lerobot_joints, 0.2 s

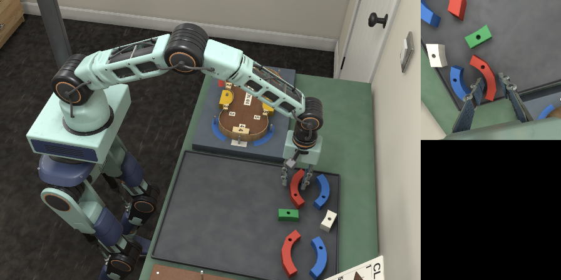R joints 5 57 8 68 -8 56 98, 658 -7 45, 0 0 -100, -100 7 0, 41. Torso joints 408. Base. Camera 578 -859 1150, -14 65 -75, 98 20 0
{"j1.pos": 4.9, "j2.pos": 56.6, "j3.pos": 7.9, "j4.pos": 67.8, "j5.pos": -8.1, "j6.pos": 55.9, "j7.pos": 97.8, "grip.pos": 30, "t1.pos": 408.1, "forward.pos": 0.0, "left.pos": 0.0, "turn_left.pos": 0.0}

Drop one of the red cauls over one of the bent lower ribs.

{"j1.pos": 4.9, "j2.pos": 56.6, "j3.pos": 7.9, "j4.pos": 67.8, "j5.pos": -8.1, "j6.pos": 55.9, "j7.pos": 97.8, "grip.pos": 10, "t1.pos": 408.1, "forward.pos": -0.2, "left.pos": 0.0, "turn_left.pos": 0.0}
